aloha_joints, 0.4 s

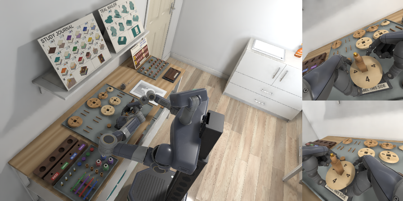R joints 94 43 -85 118 74 -65 27, 420 -183 67, -1 69 -72, 100 1 0, 53, tips 15 0 124, 15 94 125, 6 44 74, -9 40 66, -22 39 59. L joints 3 94 -99 104 52 -80 113, 419 -98 68, 1 -21 -98, -100 -2 0, 53, tips 15 0 124, 15 -93 125, 6 -44 74, -10 -40 66, -21 -39 59. Torso joints 475. Base. Camera 106 822 1321, 12 -70 -70, -94 -31 15
[0.051, 1.638, -1.731, 1.823, 0.905, -1.403, 1.978, 0.56, 0.015, 0.000, 0.124, 0.015, -0.093, 0.125, 0.006, -0.044, 0.074, -0.010, -0.040, 0.066, -0.021, -0.039, 0.059, 1.635, 0.748, -1.479, 2.064, 1.297, -1.143, 0.477, 0.56, 0.015, 0.000, 0.124, 0.015, 0.094, 0.125, 0.006, 0.044, 0.074, -0.009, 0.040, 0.066, -0.022, 0.039, 0.059, 0.475, 0.000, 0.000, 0.000]

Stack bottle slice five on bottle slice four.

[0.054, 1.640, -1.727, 1.825, 0.907, -1.405, 1.974, 0.58, 0.015, 0.003, 0.124, 0.015, -0.096, 0.125, 0.006, -0.044, 0.074, -0.010, -0.040, 0.065, -0.021, -0.039, 0.059, 1.636, 0.750, -1.477, 2.068, 1.299, -1.145, 0.480, 0.58, 0.015, -0.003, 0.124, 0.015, 0.097, 0.125, 0.006, 0.044, 0.074, -0.009, 0.040, 0.066, -0.022, 0.039, 0.059, 0.475, 0.000, 0.000, 0.000]
